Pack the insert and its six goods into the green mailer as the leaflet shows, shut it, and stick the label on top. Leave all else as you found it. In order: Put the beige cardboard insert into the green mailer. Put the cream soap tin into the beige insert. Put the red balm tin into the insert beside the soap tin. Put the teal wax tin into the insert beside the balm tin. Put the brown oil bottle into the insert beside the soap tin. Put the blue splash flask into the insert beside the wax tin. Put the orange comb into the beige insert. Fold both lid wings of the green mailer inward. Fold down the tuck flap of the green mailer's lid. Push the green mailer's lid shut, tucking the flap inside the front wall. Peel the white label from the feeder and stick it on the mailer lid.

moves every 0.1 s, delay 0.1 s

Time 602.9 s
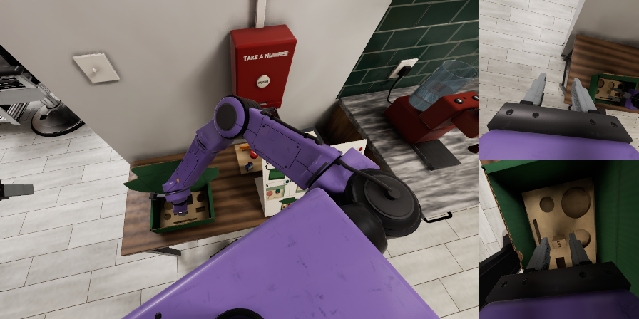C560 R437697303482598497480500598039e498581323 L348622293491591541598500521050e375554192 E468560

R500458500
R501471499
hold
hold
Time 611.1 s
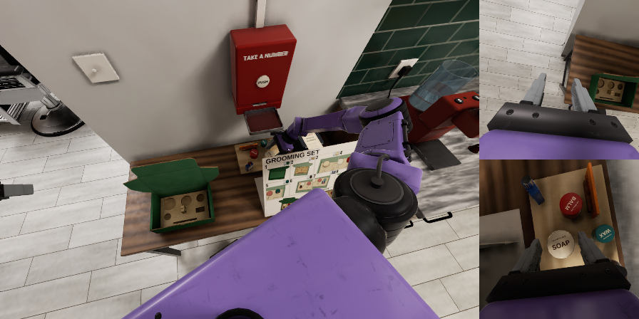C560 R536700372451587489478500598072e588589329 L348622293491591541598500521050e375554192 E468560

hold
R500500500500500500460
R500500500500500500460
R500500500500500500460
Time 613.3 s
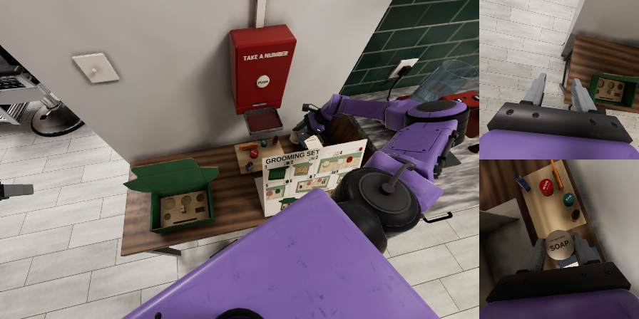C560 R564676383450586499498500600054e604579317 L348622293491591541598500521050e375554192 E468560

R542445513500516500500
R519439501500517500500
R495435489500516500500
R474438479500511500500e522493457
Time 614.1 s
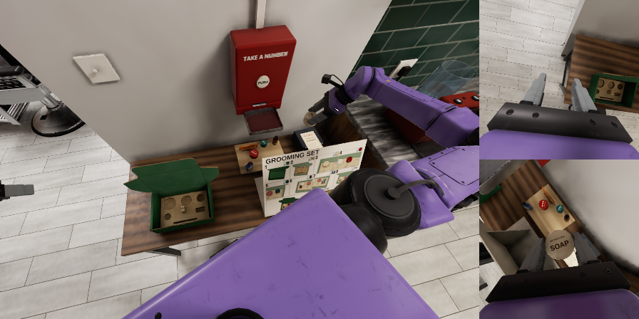C560 R568640380452587513525500597054e617575295 L348622293491591541598500521050e375554192 E468560

R441459467
R439461466
R438462466
R437464466
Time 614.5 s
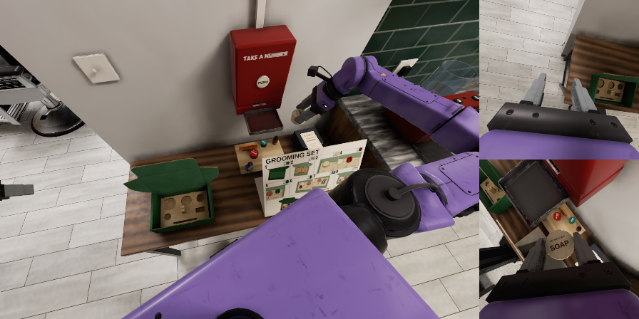C560 R550627370452587512525500597054e618575291 L348622293491591541598500521050e375554192 E468560

R438465466e496497514
R438467466
R438468466500500500500
R436469466
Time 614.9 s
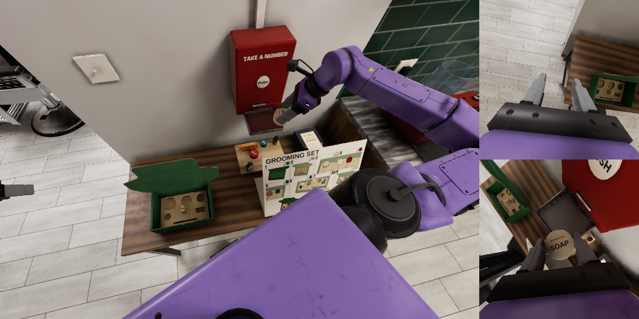C560 R531616360452587512525500597054e617575294 L348622293491591541598500521050e375554192 E468560

R436471466
R435474465
R435477465
R434481464
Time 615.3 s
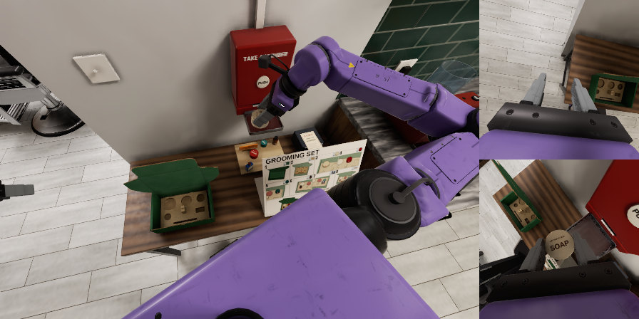C560 R513608350452587512525500597054e612574305 L348622293491591541598500521050e375554192 E468560

R433484464500500500500e457493556
R432490464
R432495463
R432501464
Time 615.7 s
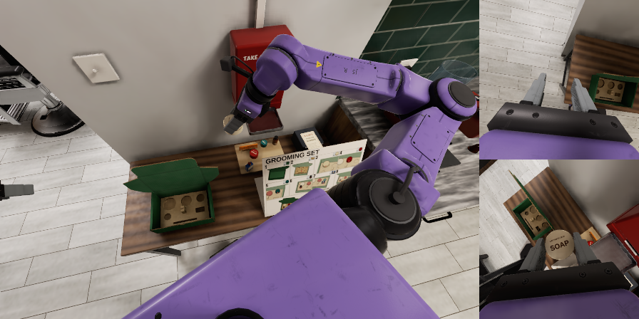C560 R489602338453587512525500597054e599571322 L348622293491591541598500521050e375554192 E468560

R432507464
R434516465500501500500
R435523466500503500500
R438531468500508500500e422507524
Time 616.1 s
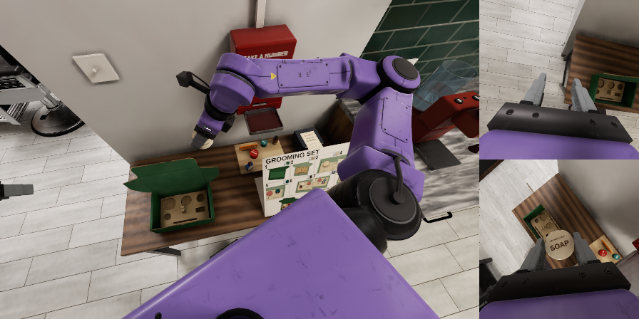C560 R468605326454588512526500597054e578569336 L348622293491591541598500521050e375554192 E468560

R441538470500513501500e423511517
R446546473500516502500
R451552476501517502500
R456557478501517501500
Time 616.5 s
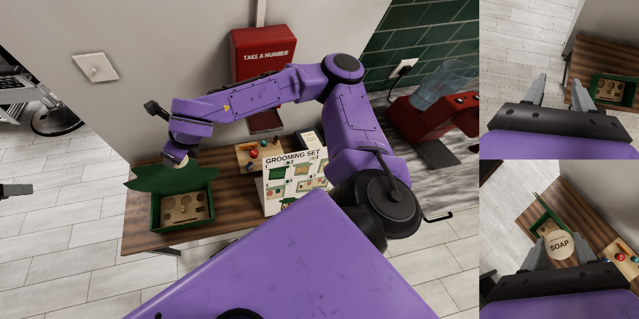C560 R450616317455588518538500592054e553570343 L348621293491591541598500521050e375554192 E468560

R460561480501516501500
R464565483501516501500
R467568485501515501500
R471570487501515501500
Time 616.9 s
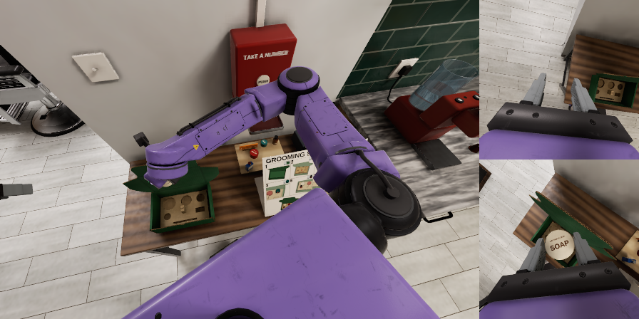C560 R437635311459587526554500584054e533577341 L348621293491591541598500521050e376554192 E468560

R475572488501514500500e460542478
R478573490500513500500
R481574491500512500500
R483572492500512501500
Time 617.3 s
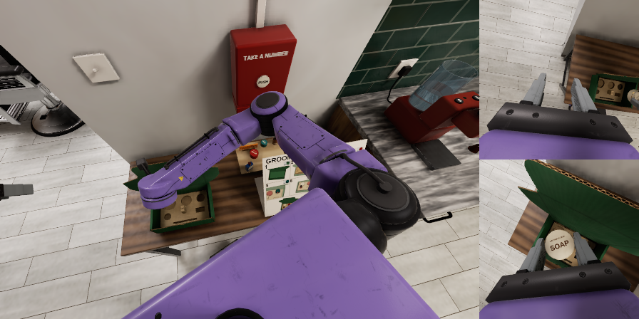C560 R428658307463587533566500575054e518590335 L348622293491591541598500521050e375554192 E468560

R486567494501511501500
R491547496
R497527499
hold
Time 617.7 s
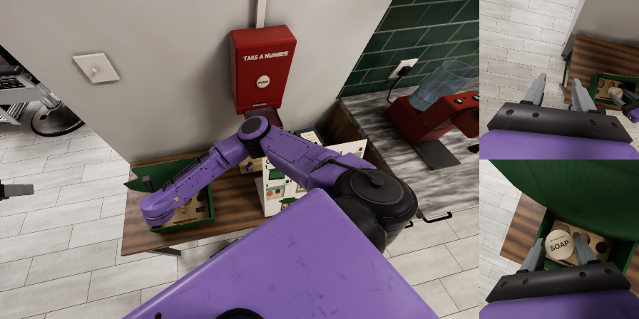C560 R424677304466587537574500567054e511602326 L348622293491591541598500521050e376554192 E468560

R502504501
hold
hold
hold
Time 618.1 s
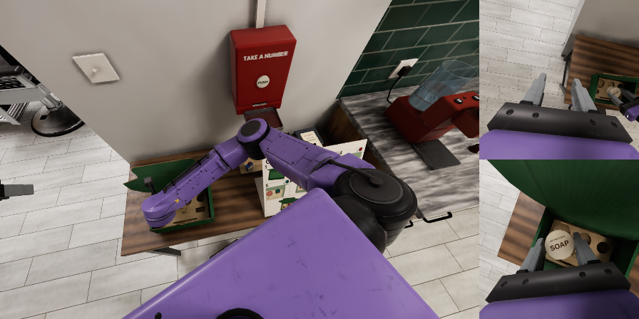C560 R424678304466586537574500567054e510604325 L348622293491591541598500521050e375554192 E468560

hold
hold
R493511509
R486522518
R483535522
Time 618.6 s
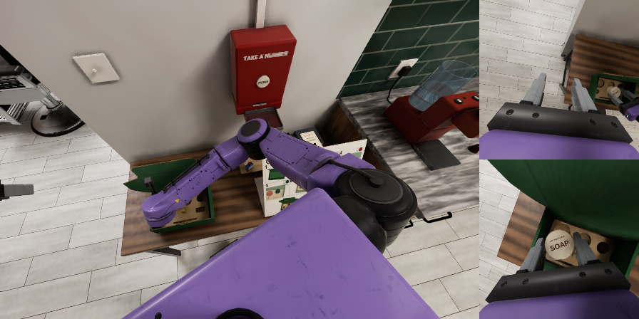C560 R423679305466586537574500567054e510604325 L348622293491591541598500521050e375554192 E468560

R485542520
R490543512
R496541507
R499534502
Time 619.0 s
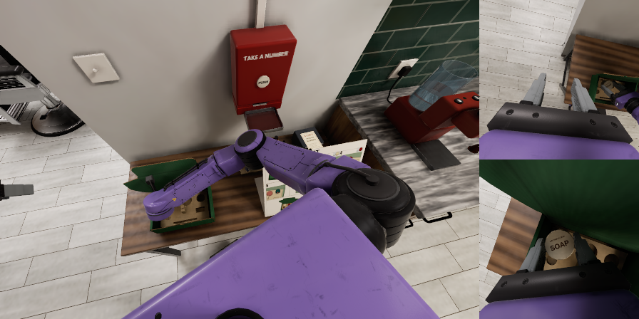C560 R418691311467587537574500567054e509610319 L348622293491591541598500521050e376554192 E468560

R501527500
R500521499
R500517499
R501511500
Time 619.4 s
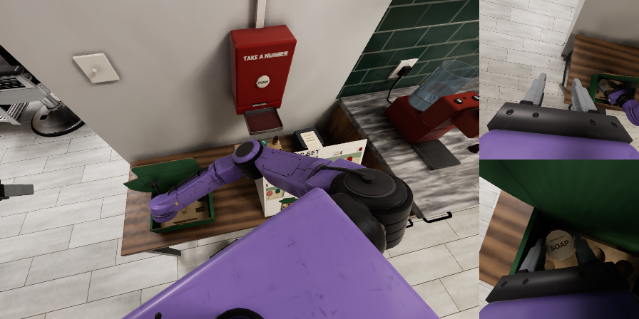C560 R418700312466586537574500567054e508615315 L348622293491591541598500521050e375554192 E468560

hold
hold
hold
R500500500
